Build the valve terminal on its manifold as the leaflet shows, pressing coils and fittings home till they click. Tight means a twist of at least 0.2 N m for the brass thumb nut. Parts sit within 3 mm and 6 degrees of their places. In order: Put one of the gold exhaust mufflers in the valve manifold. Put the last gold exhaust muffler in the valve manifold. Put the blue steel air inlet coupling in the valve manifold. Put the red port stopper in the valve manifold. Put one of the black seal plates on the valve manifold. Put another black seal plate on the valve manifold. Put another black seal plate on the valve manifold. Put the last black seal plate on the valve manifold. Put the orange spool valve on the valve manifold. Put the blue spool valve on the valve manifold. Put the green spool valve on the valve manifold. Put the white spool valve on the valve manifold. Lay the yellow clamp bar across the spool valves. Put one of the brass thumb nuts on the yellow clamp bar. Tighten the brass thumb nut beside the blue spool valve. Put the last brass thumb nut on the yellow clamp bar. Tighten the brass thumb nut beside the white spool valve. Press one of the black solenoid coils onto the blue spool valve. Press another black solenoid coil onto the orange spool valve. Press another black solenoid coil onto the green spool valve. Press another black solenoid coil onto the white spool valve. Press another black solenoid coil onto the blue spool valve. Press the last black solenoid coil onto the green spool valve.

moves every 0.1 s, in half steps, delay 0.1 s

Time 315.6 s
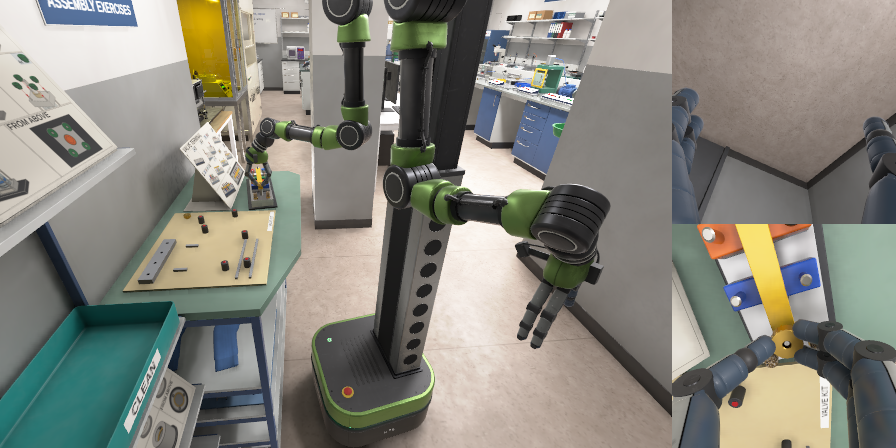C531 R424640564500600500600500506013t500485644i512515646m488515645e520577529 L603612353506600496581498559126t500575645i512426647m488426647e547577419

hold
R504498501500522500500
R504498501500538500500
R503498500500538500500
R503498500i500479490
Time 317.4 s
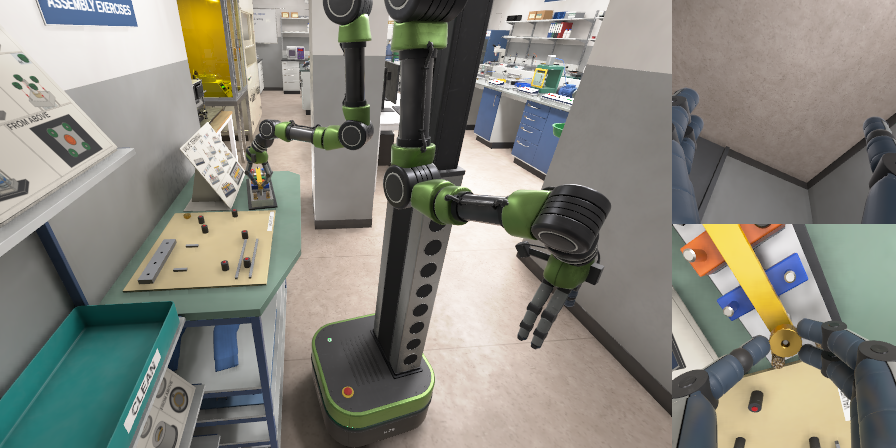C531 R424640564500600500599500487021t500480644i512519646m488519646e521577529 L603612353506600496581498559126t500575645i512426647m488426647e547577419

R503502500500440500500
R503500500500404500500
R500500500500380500500
R499498501499368501500
R500498500499360501500t500502500
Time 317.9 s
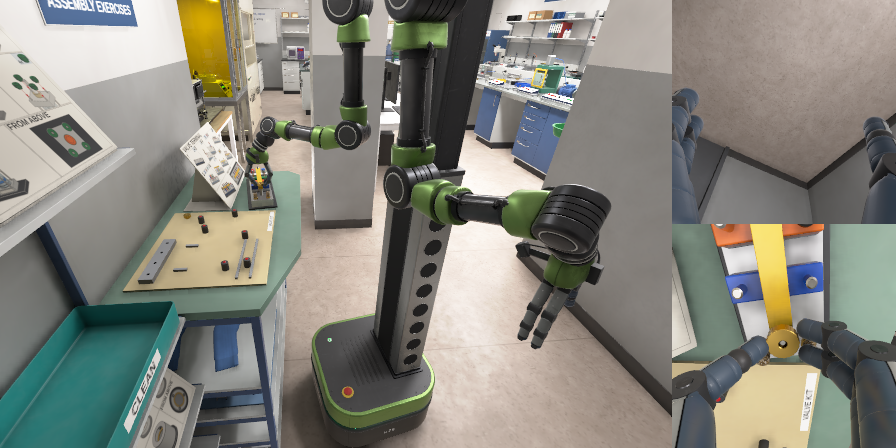C531 R425640563501600501591499540022t500479644i512519646m488519646e515577531 L603612353506600496581498559126t500575645i512426647m488426647e547577419

R500498500499358501500
R500498500499358501500
R501498501497372500500
R501498501496412499500
R501498501
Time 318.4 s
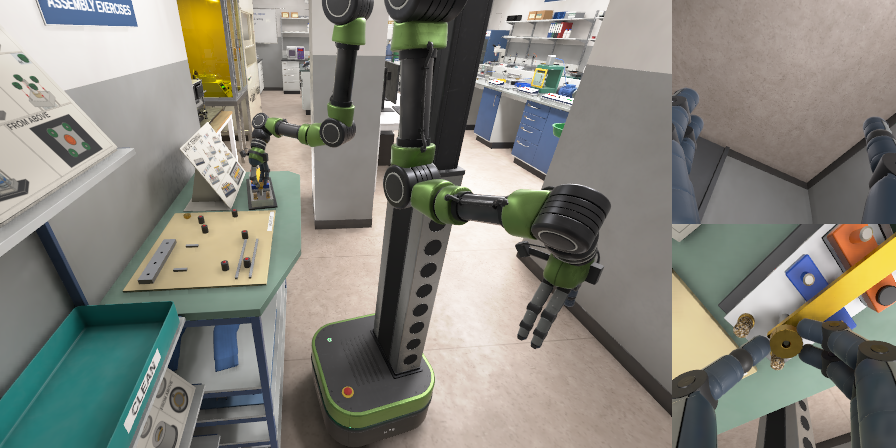C531 R425640563499600501517499599021t500481644i512519646m488519646e502577538 L603612353506600496581498559126t500575645i512426647m488426647e547577419

hold
Ri500500499
Rt500499500
Rt500499501i500499500m500499500
R501500501500502500500t500502501i500497500m500496500
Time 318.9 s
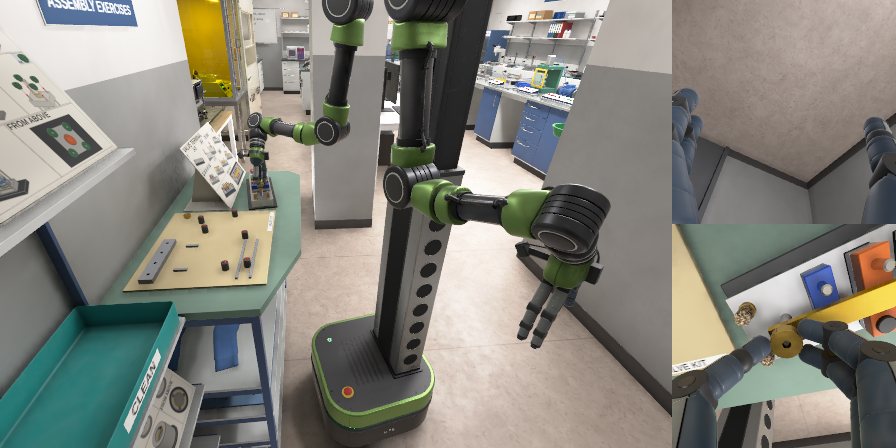C531 R425640563500600499505501600022t500480644i512519646m488519646e500577539 L603612353506600496581498559126t500575645i512426647m488426647e547577419

R501500501500506500500i500497501
R501500501500508500500t500504500i500501500m500496500
R501500499500510500500t500503499i500498499m500498499
R500500500501540501500t500510496i500492497m500492497
R500500500501582501500t500514494i500487496m500489496
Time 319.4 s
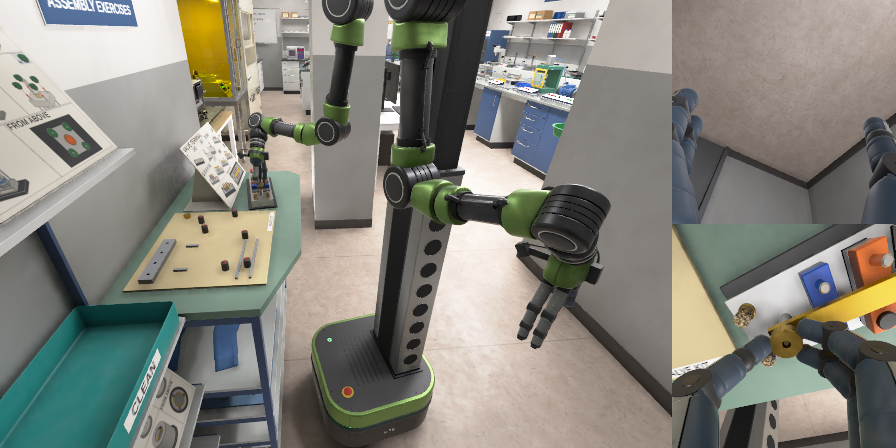C531 R425640563500600500514500599018t500483645i512518646m488516646e502577538 L603612353506600496581498559126t500575645i512426647m488426647e547577419

R500498503500616500500t500512495i500490497m500490496
R500498503500632500500t500513494i500490496m500488495
R501498501499608501500t500515494i500490497m500486495
R503498500500566503500t500516493i500491496
Ri500492497m500485494
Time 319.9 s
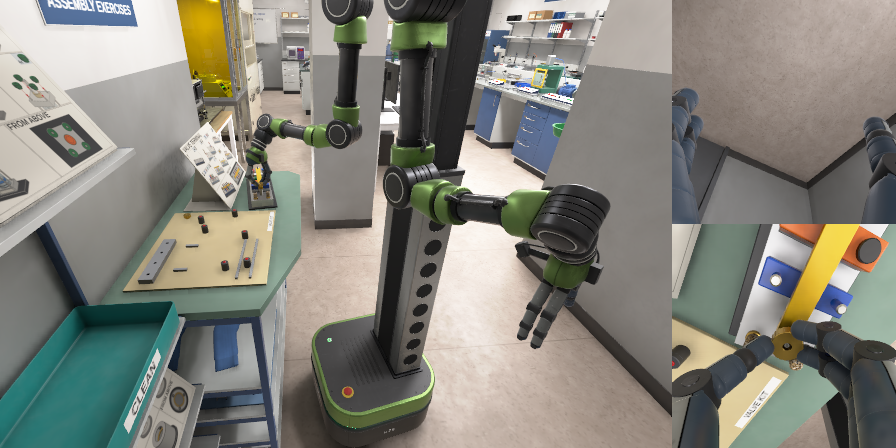C531 R424640564500600500578500563014t500484644i512514645m488517646e512577532 L603612353506600496581498559126t500575645i512426647m488426647e547577419

hold
hold
hold
R506498497500498500500t500510496i500495498m500489496
R506498497499492499500t500502499i500499499m500497499
R507498499499472499500t500499500i500501500m500501500
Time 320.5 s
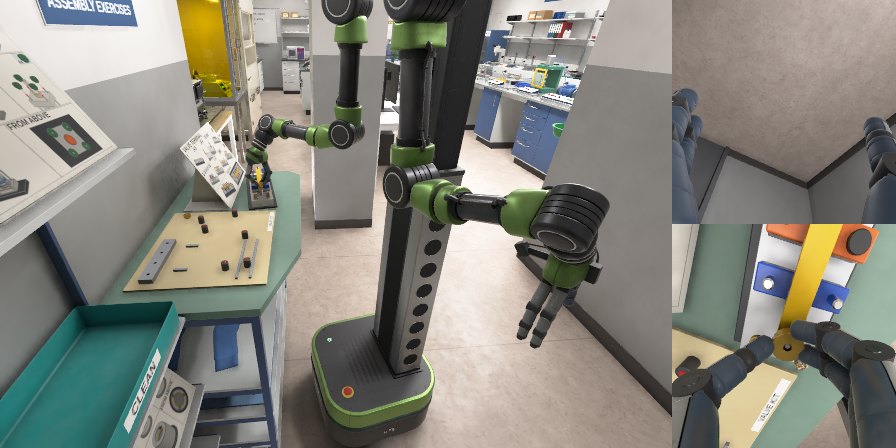C531 R424640564500600500580500560015t500483644i512513645m488518646e513577532 L603612353506600496581498559126t500575645i512426647m488426647e547577419

R507498499500450500500t500498500i500503500m500502500
R506498497500434500500t500498500m500503500
R506500497500430500500m500502500
R504500499500450500500
R501500501499472499500t500501500
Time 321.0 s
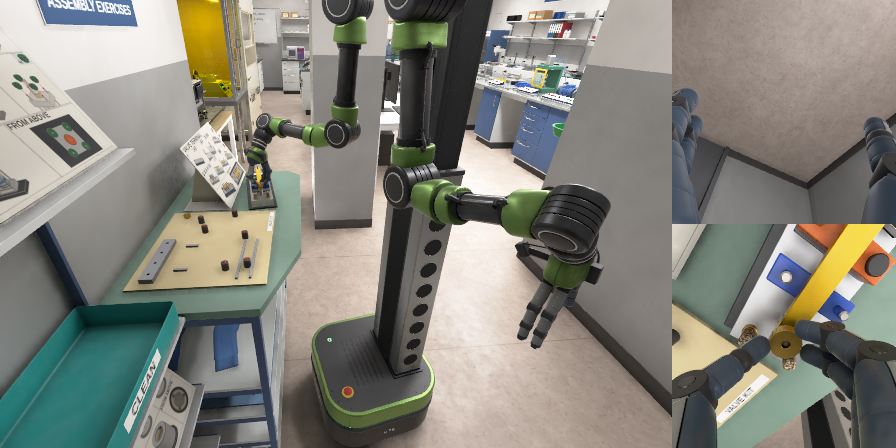C531 R425640563500600500552500585021t500480644i512517645m488520647e508577535 L603612353506600496581498559126t500575645i512426647m488426647e547577419

hold
R500498500
R500498500500500500500
hold
R501500501500502500500t500498501i500502501m500495500
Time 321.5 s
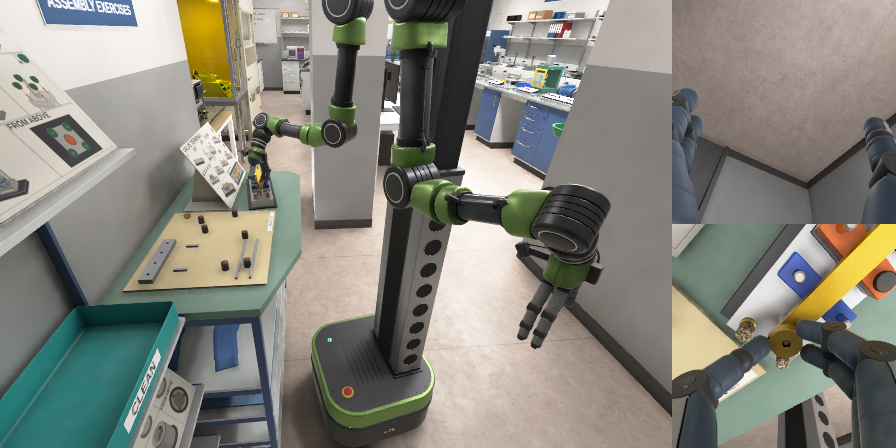C531 R425640563500600500546500589021t500481644i512518645m488520647e506577535 L603612353506600496581498559126t500575645i512426647m488426647e547577419

R501500501500504500500
R501500501500508500500t500498501m500495500
R500500500500508500500t500501500m500499500
R500500500500508500500t500513495i500491497m500491496
R500500500500508500500t500525488i500481492m500481491
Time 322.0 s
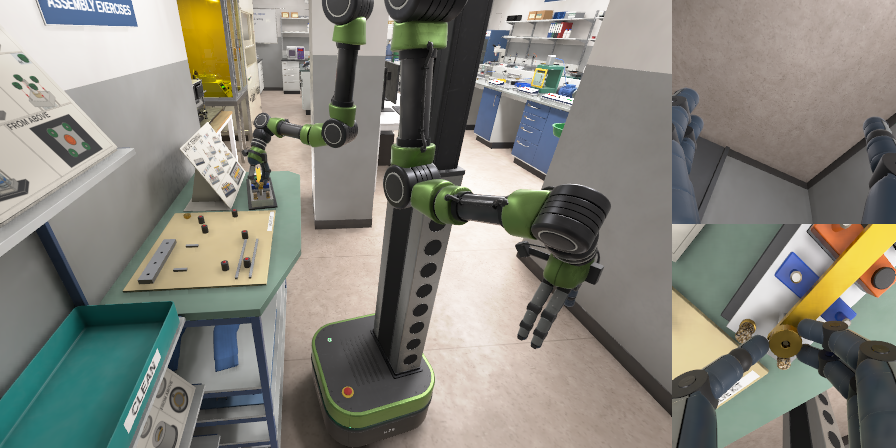C531 R425640563500600500549500587018t500482645i512518646m488516647e507577535 L603612353506600496581498559126t500575645i512426647m488426647e547577419

R500498500500526500500t500526486i500479491m500478490
R501498501500556500500t500519491i500485494m500484493
R500498503501584501500i500485494m500483493
R501496501501600501500t500522490i500482493m500481492
R501496501500588503500t500525487i500481492m500477490
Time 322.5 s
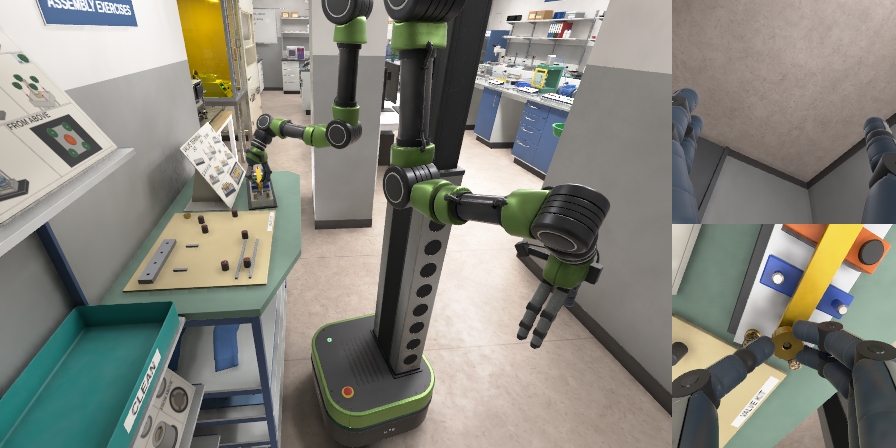C531 R424640564501600501580499560014t500484643i512514645m488516646e513577532 L603612353506600496581498559126t500575645i512426647m488426647e547577419

R503498500499556501500t500528484i500480491m500473487
R504498496499526501500t500527485i500484492m500471486
R506498494t500527485i500485493m500470485
Rm500469485
hold
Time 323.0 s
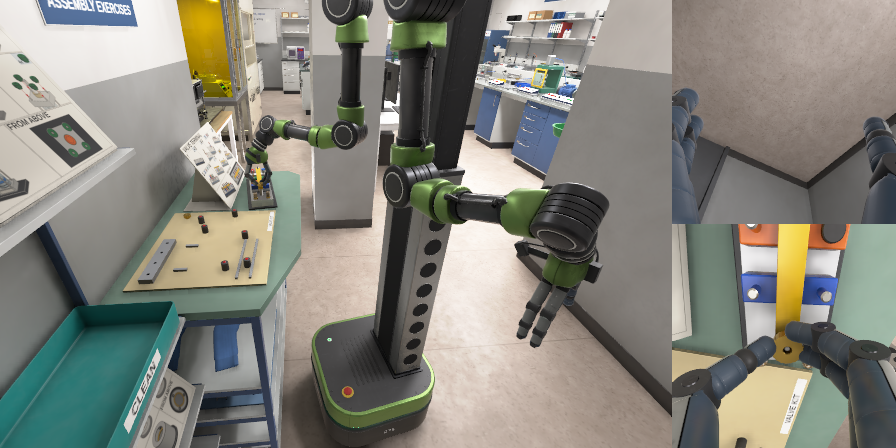C531 R424640565500600500592500539011t500485643i512509644m488518646e516577530 L603612353506600496581498559126t500575645i512426647m488426647e547577420

Rt500521490i500490495m500476490
Rt500507497i500496498m500491497
Rt500499500i500501500m500501500
Rt500498500i500502500m500502500
Rt500497500i500503500m500502500
hold
Rt500499500m500501500
Rt500501500
R506498494t500502500
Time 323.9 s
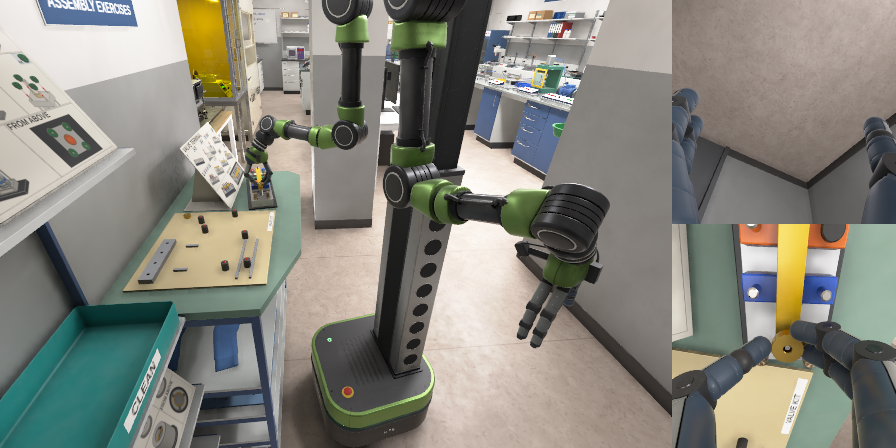C531 R424640564500600500592500539020t500481643i512515645m488521647e516577530 L603612353506600496581498559126t500575645i512426647m488426647e547577419

R503492497i500498499
R503484497
R501472499t500503499i500497498
R501466499i500496498
R500472500t500499500i500501500
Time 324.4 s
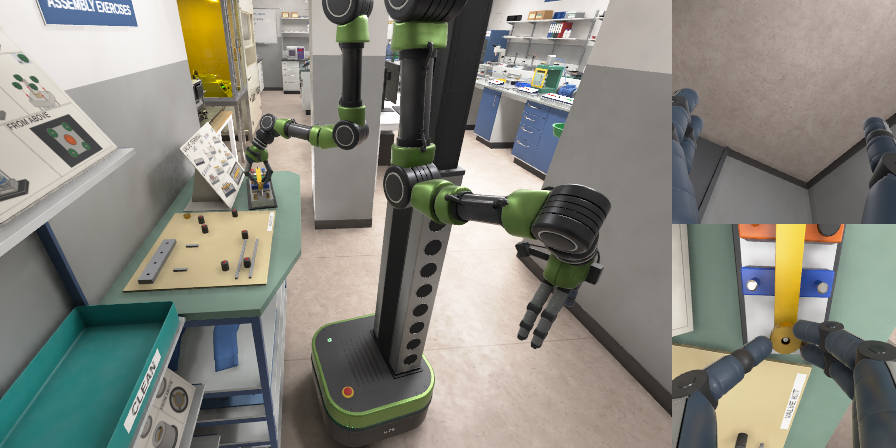C531 R424637563500600500592500539017t500483643i512514644m488521647e517577530 L603612353506600496581498559126t500575645i512426647m488426647e547577419

Rt500496502i500506502
Rt500495502i500507503
Rt500496502i500506502
Rt500497501i500504501
R501500501
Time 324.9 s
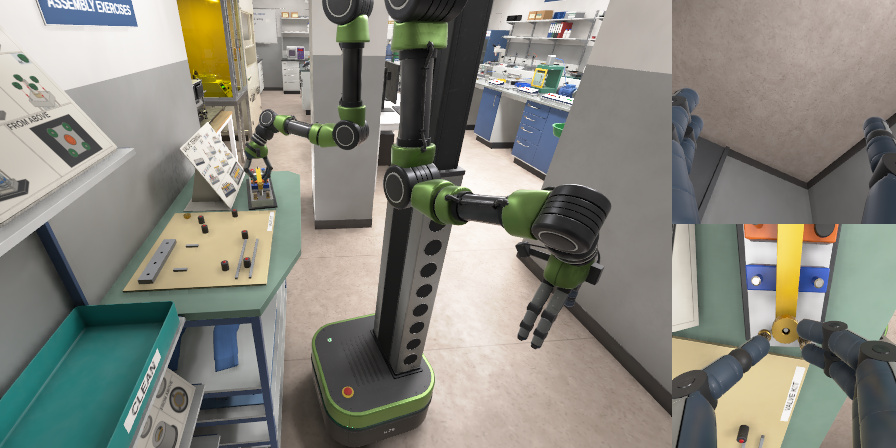C531 R424634563500600500592500539026t500478645i512521646m488521647e516577530 L603612353506600496581498559126t500575645i512426647m488426647e547577419

R501498501 L501502501
Rt500499500e500510500 L501510501e500510500
Re500522500 L501520501e500522500
Re500534500 L501530501e500534500
Re500540500 L500536500e501540499
Re499540501 L500538500e500540500
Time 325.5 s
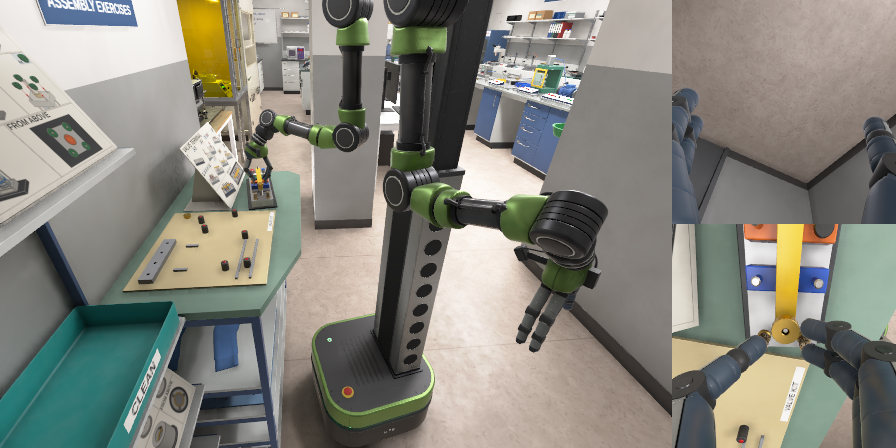C531 R424634563500600500592500539027t500477645i512521646m488521647e516582530 L603616353506600496581498559126t500575645i512426647m488426647e547582419

R501500501e499536501 L500534500e500536500
Re499528501 L501528501e500528500
Le500518500
hold
hold
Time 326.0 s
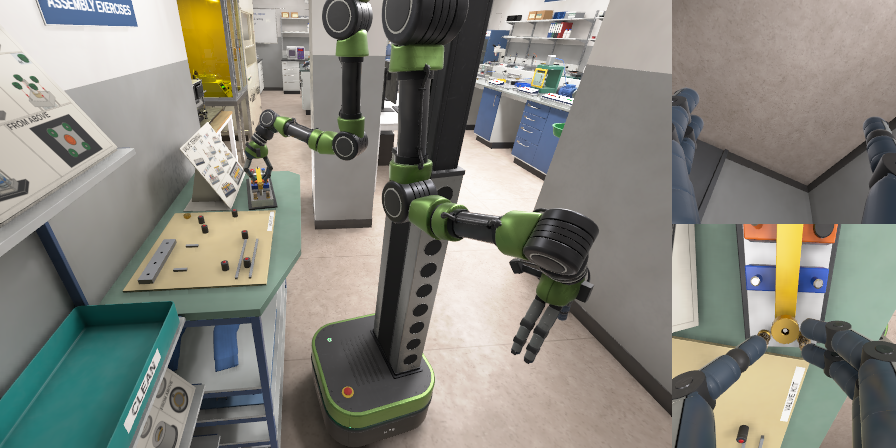C531 R424634563500600500592500539027t500477645i512521646m488521647e516587530 L603622353506600496581498559126t500575645i512426647m488426647e547587419

hold
R473488482500498500500t500498500i500503500m500503499
R445478459501496499500
R418476435504498499500m500502500
R405482419
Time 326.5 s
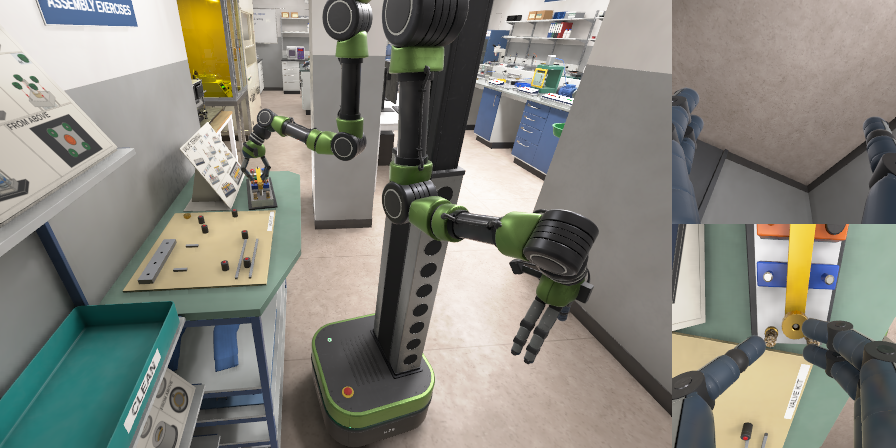C531 R419632560501600501592499540031t500476645i512524646m488524646e512588532 L603622353506600496581498559126t500575645i512426647m488426647e547587419

R398494409503506500500
R398504407503512503500
R400518405503510503500
R403528405504506504500
R404532407
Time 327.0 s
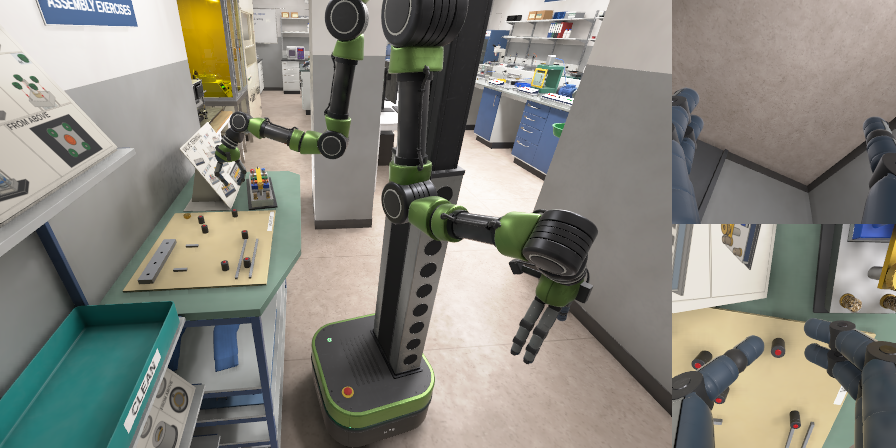C531 R398633541501600504593498536032t500475645i512524646m488524647e497587534 L603622353506600496581498559126t500575645i512426647m488426647e547587419

R404530404504498504500
R403524405503496503500
R398520409500496503500
R391518431496502504500
R386520459492510503500
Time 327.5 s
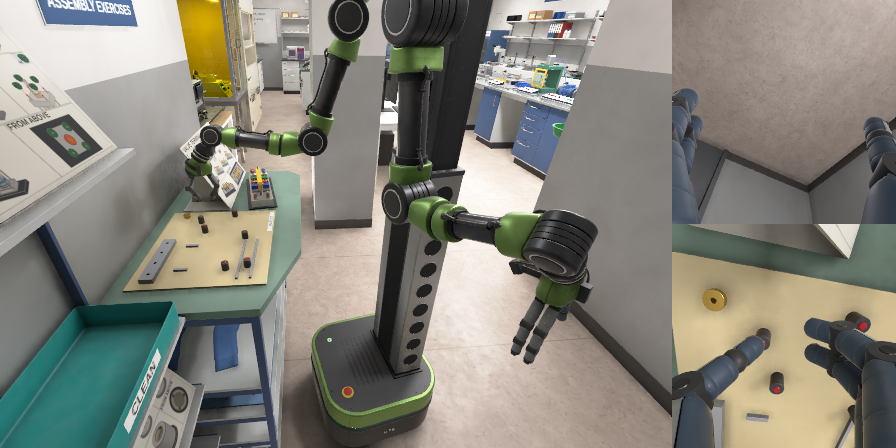C531 R377639521500600506593498537032t500475645i512524646m488524647e477581530 L603622353506600496581498559126t500575645i512426647m488426647e547587419

R402526501490516501500
R426528537489520500500
R459522544492516500500
hold
hold
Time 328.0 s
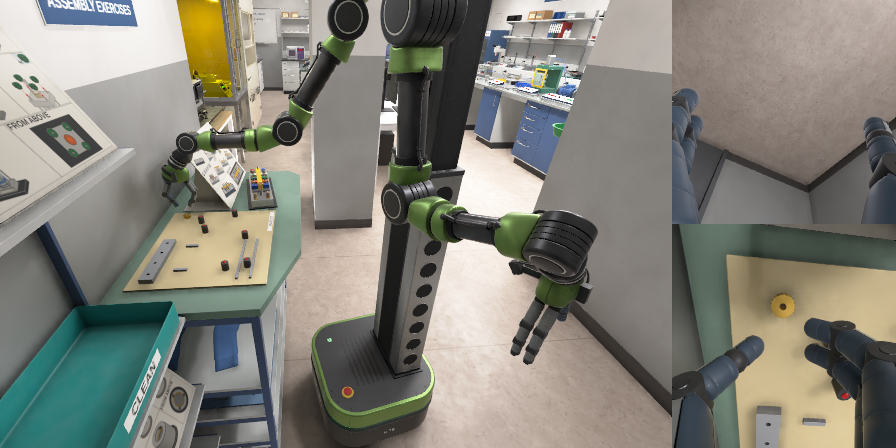C531 R360644522501600500596499527032t500475645i512524646m488524647e461574531 L603622353506600496581498559126t500575645i512426647m488426647e547587419

R501500504
hold
hold
R501504504
R500514508
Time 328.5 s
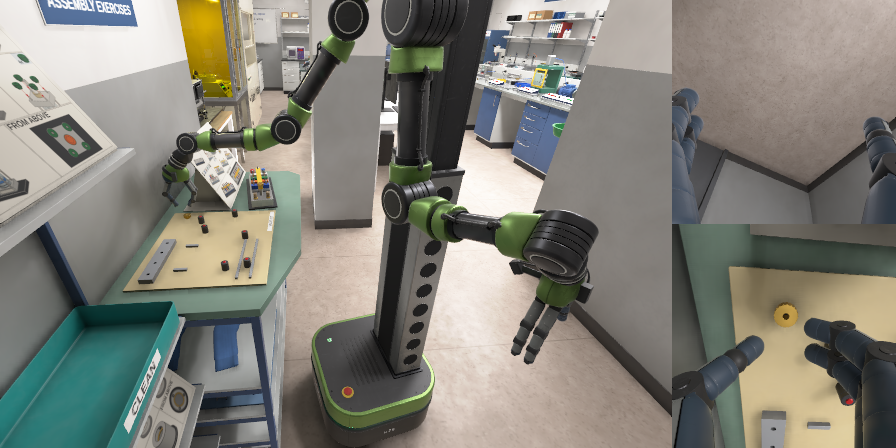C531 R359644523500600500597500526032t500475645i512524646m488524647e461574531 L603622353506600496581498559126t500575645i512426647m488426647e547587419

R501532507
R503548506
R503552503
R501546501
R501534501
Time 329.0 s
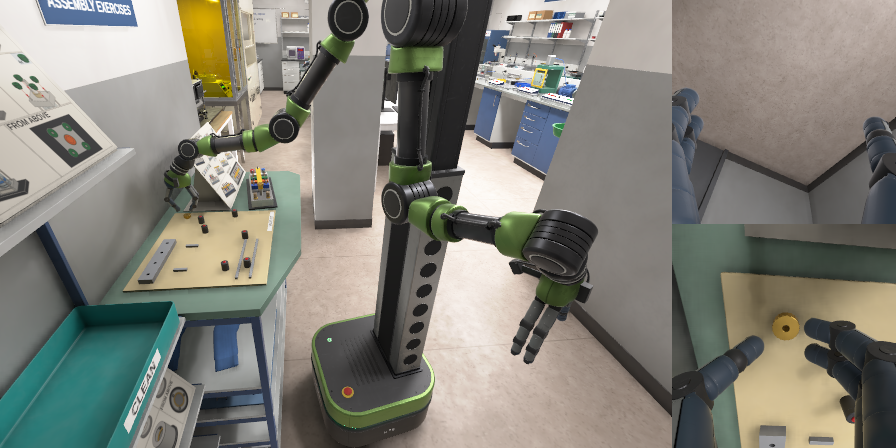C531 R359652524500600500597500526032t500475645i512524646m488524647e459572531 L603622353506600496581498559126t500575645i512426647m488426647e547587419

R501524501
R501518501
R501512501
hold
R501502501
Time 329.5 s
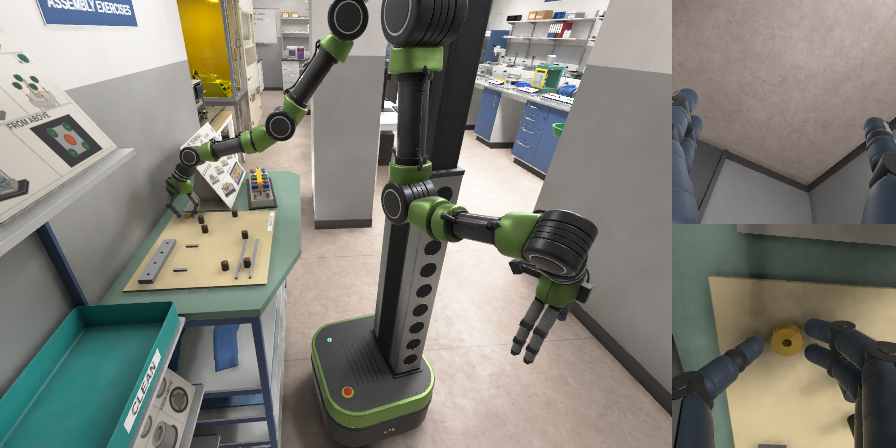C531 R359657524500600500597500526032t500475645i512524646m488524647e457571531 L603622353506600496581498559126t500575645i512426647m488426647e547587419

hold
hold
hold
R503500500t500504500i500496500m500496500
Rm500495500
Rt500504500i500496500m500495500
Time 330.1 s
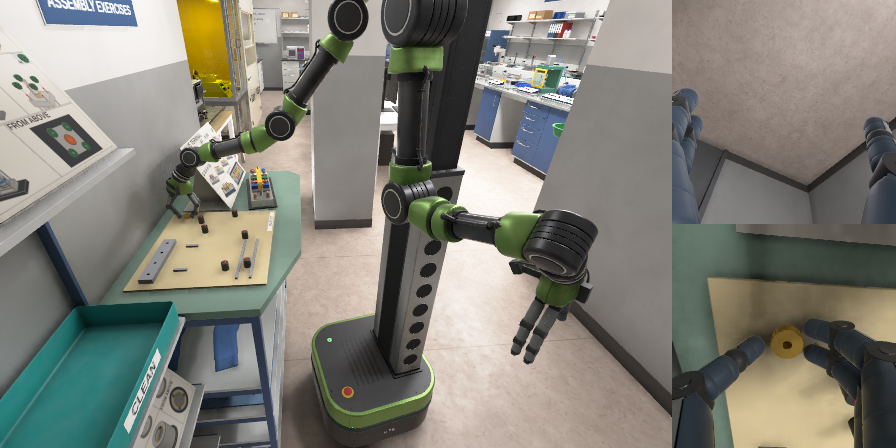C531 R359658524500600500597500526027t500478645i512522646m488521647e457571531 L603622353506600496581498559126t500575645i512426647m488426647e547587419

R501500501t500504500i500496500m500495500
Rt500504500i500496500m500495500
Rt500504500i500496500m500495500
Rt500505500i500496500m500498500
Rt500501500i500501500
R501492501t500505498i500497499m500495498
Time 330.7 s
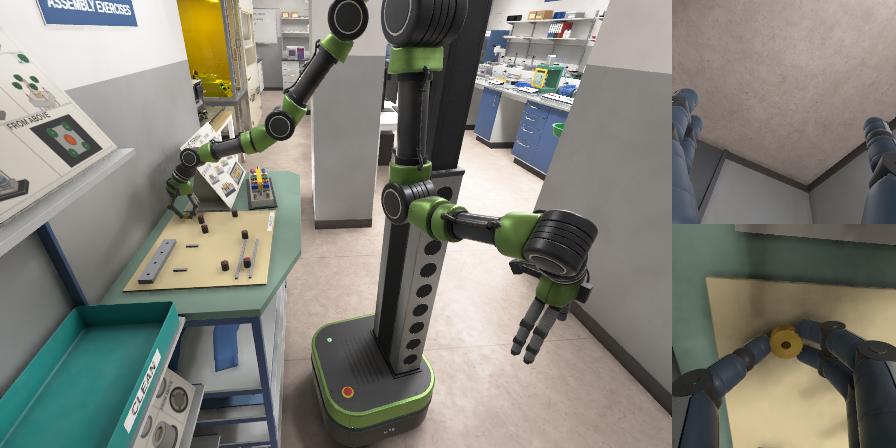C531 R359658524500600500597500526018t500482646i512518647m488517647e457570531 L603622353506600496581498559126t500575645i512426647m488426647e547587419

R501484501t500509496i500493498m500491497
R501472501t500512495i500490497m500489496
R503458500
R506436497501498501500t500511496i500490497m500489496
R513418487503494500500t500507498i500493498m500492498
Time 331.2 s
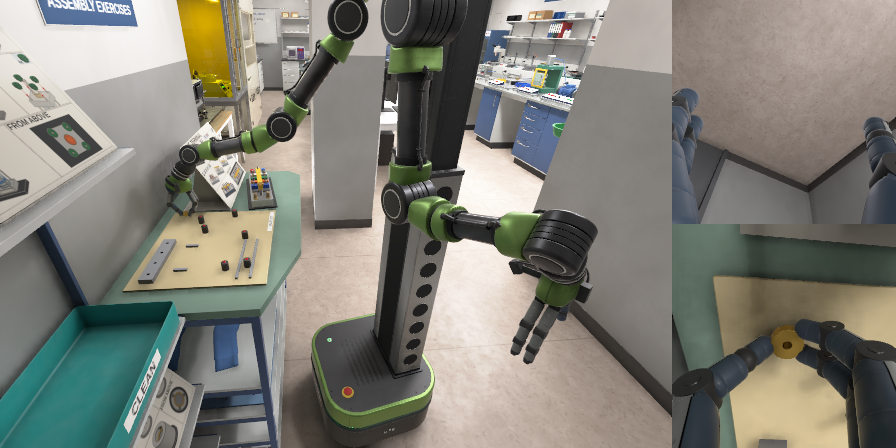C531 R359653524500600500597500526015t500484645i512517646m488515647e460573531 L603622353506600496581498559126t500575645i512426647m488426647e547587419

R538422465507484499500
R568436449511474497500t500509497i500492497m500491497
R593452475511470497500t500511496
R603456519511474497500t500512495i500491496m500490496
R599460565506482497500
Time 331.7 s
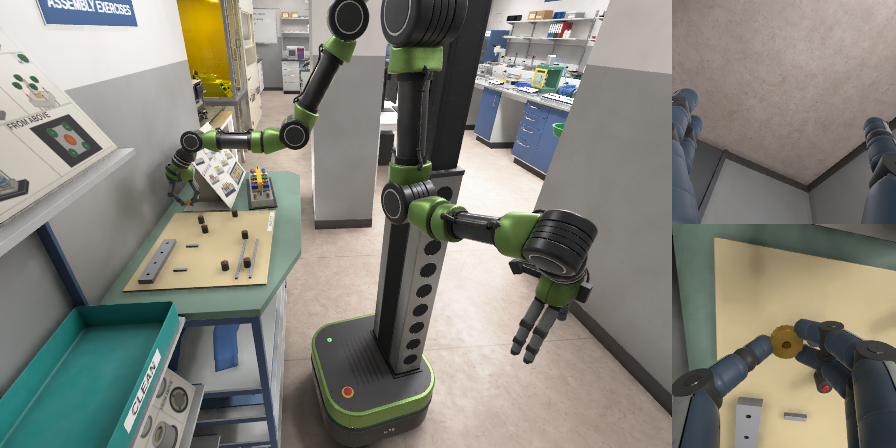C531 R370639518500600506592498539015t500483645i512516646m488515647e475580530 L603622353506600496581498559126t500575645i512426647m488426647e547587419

R589464598503488497500i500491497
R576468616499492496500t500511496
R568470625496494496500
R559472627494492497500
R554474630494490497500
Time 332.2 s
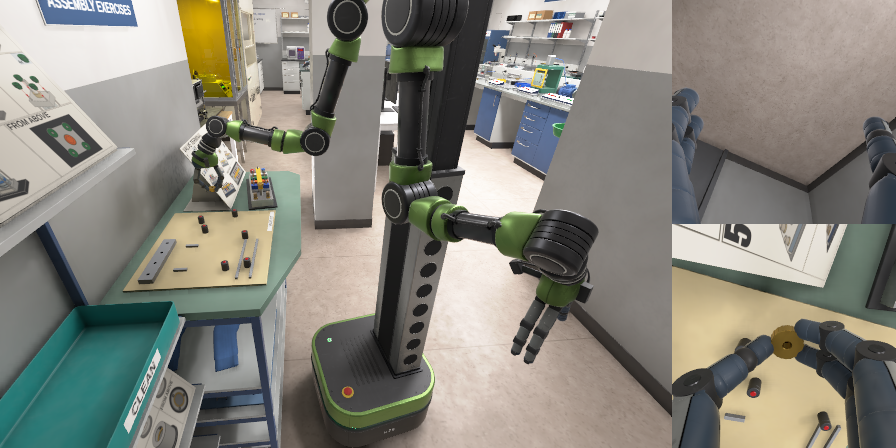C531 R387632539501600507588496547015t500484645i512517646m488515647e489585536 L603622353506600496581498559126t500575645i512426647m488426647e547587419

R546480634494486497500
R541486637494482497500
R532494640496478496500
R525500641497476497500
R522504641497476497500t500509497i500491497
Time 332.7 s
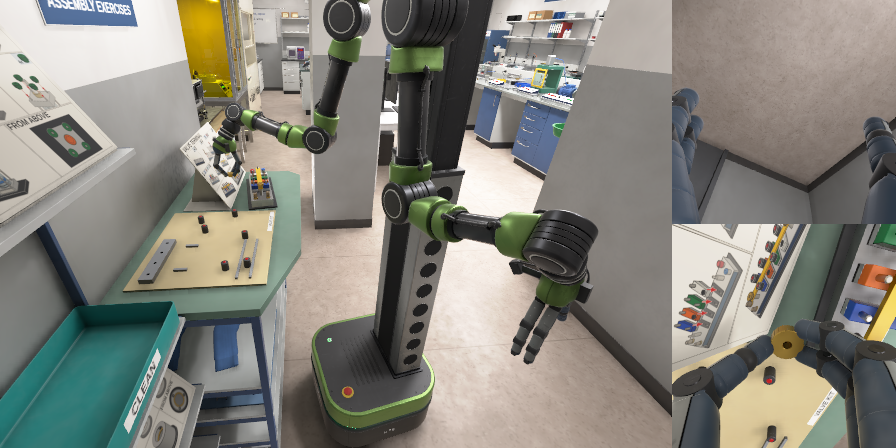C531 R396629567502600503582497557015t500484645i512517646m488515647e487584544 L603622353506600496581498559126t500575645i512426647m488426647e547587419

R524506640499476499500t500508497i500492497m500491496
R531508639497480500500t500507498i500493498m500492497
R539508636499484501500
R549510632499488501500t500508497
R554512625499492504500t500509497
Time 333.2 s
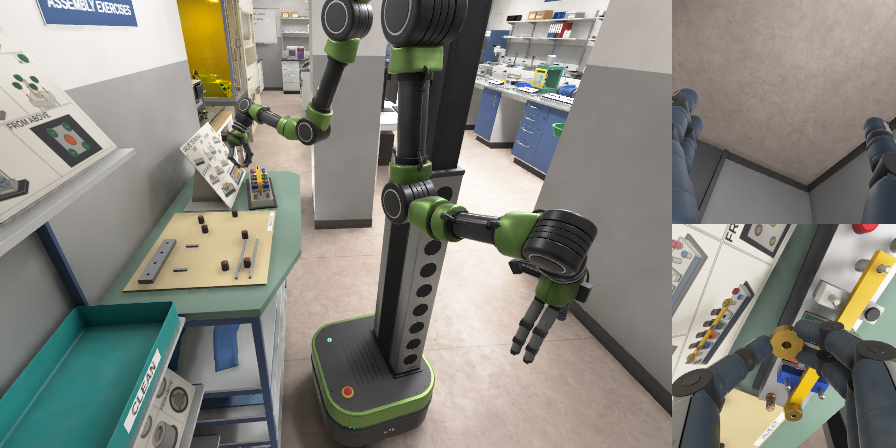C531 R402631596502600501573498569015t500483645i512516646m488515647e482580556 L603622353506600496581498559126t500575645i512426647m488426647e547587419

R551516605
R544520578500498503500t500508498i500494498m500493498
R528514545t500509497i500493498m500493497
R516508521t500508497i500494498
R506500506500500500500
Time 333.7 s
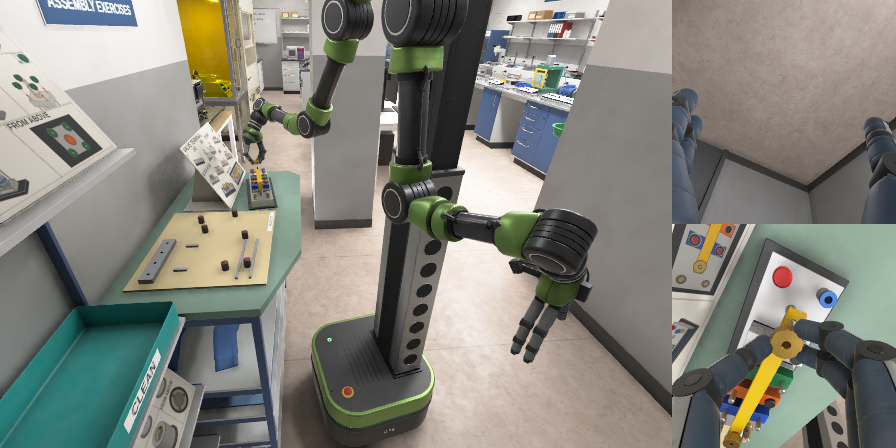C531 R410634614500600500571500571015t500483645i512516646m488515647e482578564 L603622353506600496581498559126t500575645i512426647m488426647e547587419

hold
hold
hold
R501504501
R501508501
R503510500
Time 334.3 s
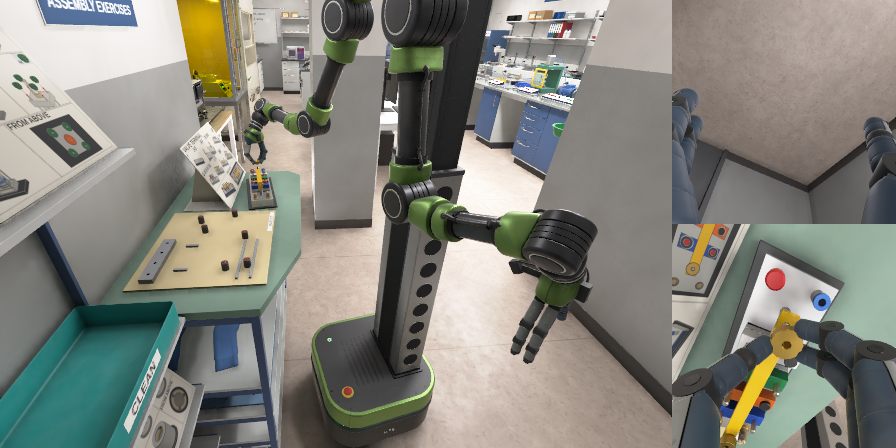C531 R411635614500600500571500571015t500483645i512517646m488515646e482577564 L603622353506600496581498559126t500575645i512426647m488426647e547587419

R501510499
R501510499
R501510499
R503508500
R503508500
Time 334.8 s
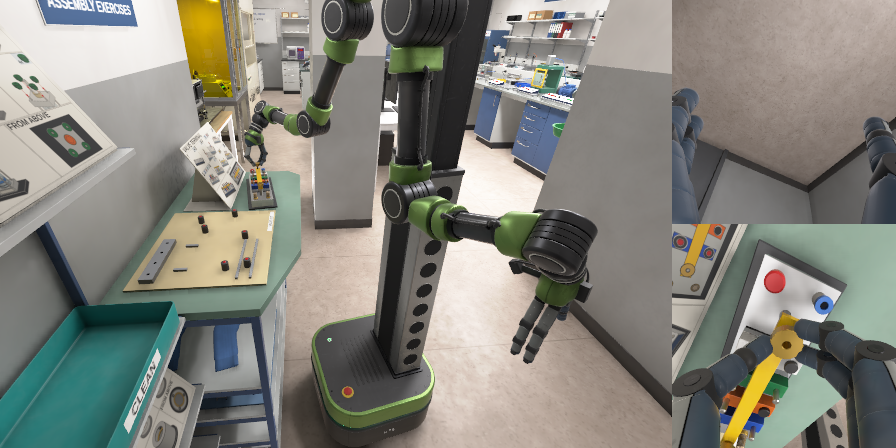C531 R411637614500600500571500571015t500483645i512517646m488515646e482577564 L603622353506600496581498559126t500575645i512426647m488426647e547587419

R503512500
R501514499
hold
hold
R501502501t500509497i500493498
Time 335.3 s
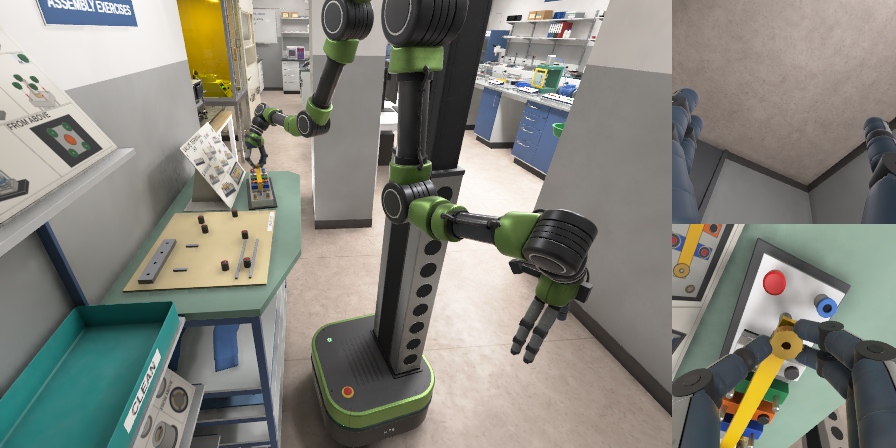C531 R411640614500600500571500571015t500483645i512516646m488515646e482577564 L603622353506600496581498559126t500575645i512426647m488426647e547587419

Rt500510496i500492497m500492497
Rt500511496i500491497m500491497
Rt500512496
R501502501500518500500t500517493i500488495m500487495
R501502501500554500500t500518492i500487495m500486495
R501502501501586501500
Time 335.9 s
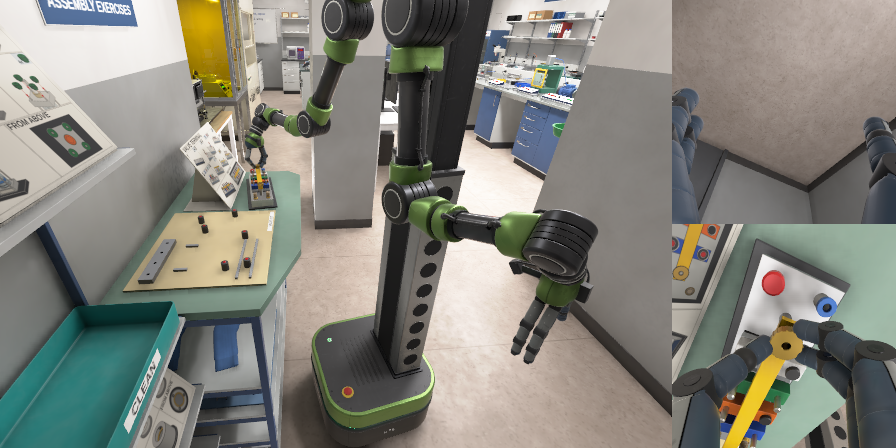C531 R411640614500600500577500563014t500484645i512515645m488514646e483578563 L603622353506600496581498559126t500575645i512426647m488426647e547587419

R501502501501604501500
R503500503500610503500
R503500503500612503500
R503500503500614503500
R503500503501614501500
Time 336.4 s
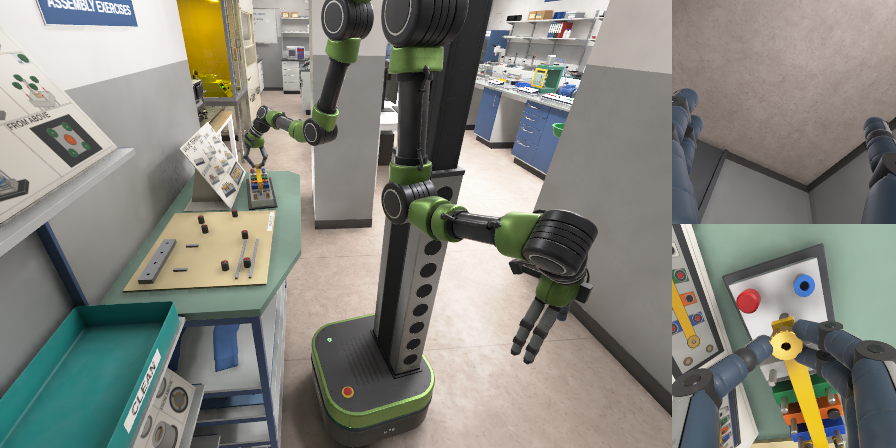C531 R410640614500600500600500491014t500484645i512515645m488514646e490583553 L603622353506600496581498559126t500575645i512426647m488426647e547587419

R503500503501594501500
R503500503503558503500
hold
hold
hold
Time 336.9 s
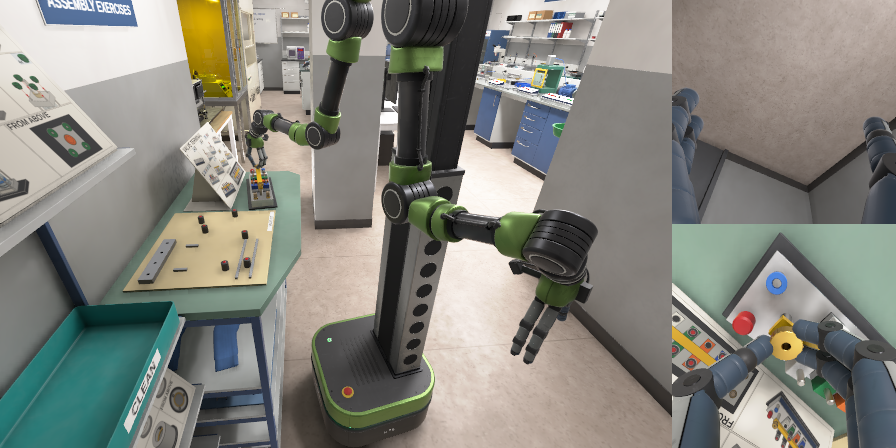C531 R410640615499600501587501451014t500484645i512515645m488514646e491584550 L603622353506600496581498559126t500575645i512426647m488426647e547587419

hold
R501500501500498500500t500513495i500490497m500490497
R503500500500488500500t500505498i500497499m500496499
R503502500499454499500t500499500i500501500m500501500
R503502500499414499500t500498500i500502500m500502500
R503502500500386500500t500498500i500503500m500504500
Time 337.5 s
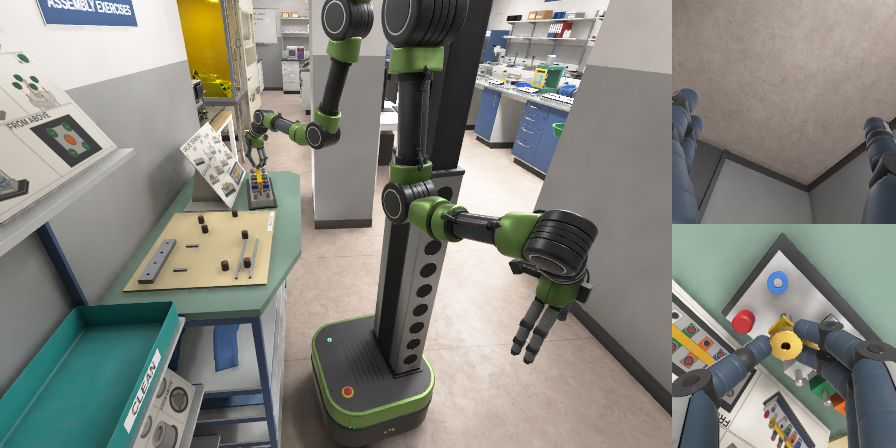C531 R411640614500600500593500464017t500482645i512516646m488515646e491584551 L603622353506600496581498559126t500575645i512426647m488426647e547587419

R503502500499374501500t500498500i500503500
R500498500499370501500i500501500
R501498499499368501500
R500496497499368501500t500501499
R501496499499368501500
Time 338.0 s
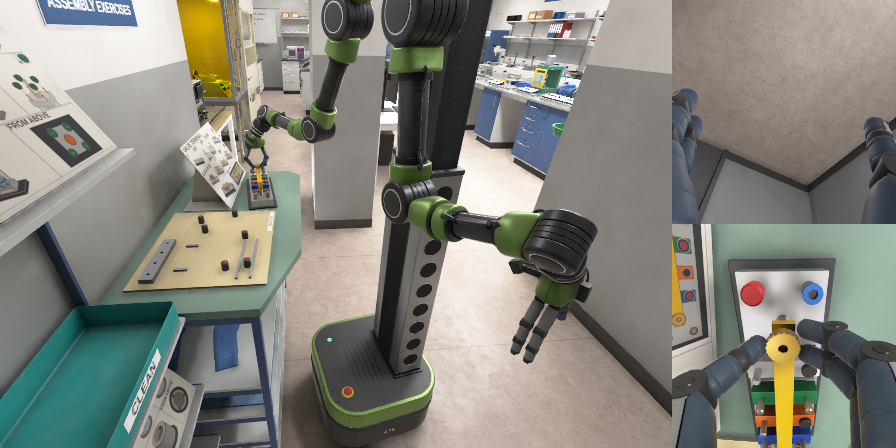C531 R411640614501600501586499552023t500479645i512519646m488519646e484579562 L603622353506600496581498559126t500575645i512426647m488426647e547587419

R501496499497370500500
R501496499497378500500
R501496499497412500500
Rt500499501i500501500m500502500
Ri500502501
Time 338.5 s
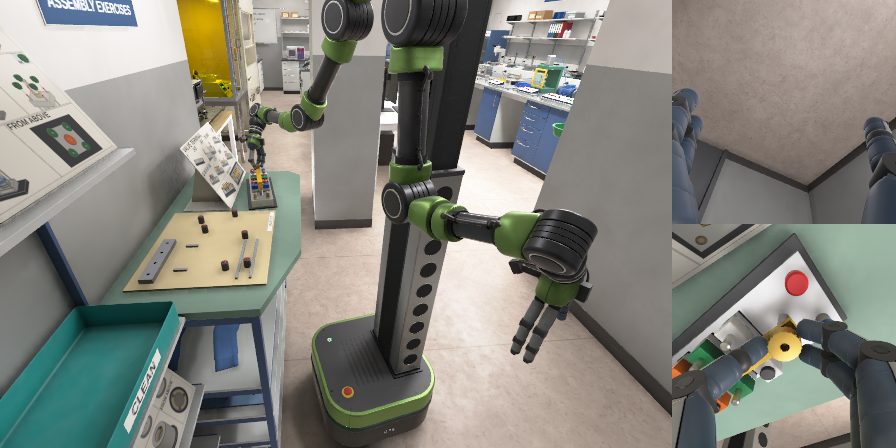C531 R411640614500600500520500598022t500479644i512519646m488519646e474572570 L603622353506600496581498559126t500575645i512426647m488426647e547587419

Rt500499501m500502500
hold
Ri500501500m500501500
Rt500505500i500495500m500495500
R500498500500504500500m500495500
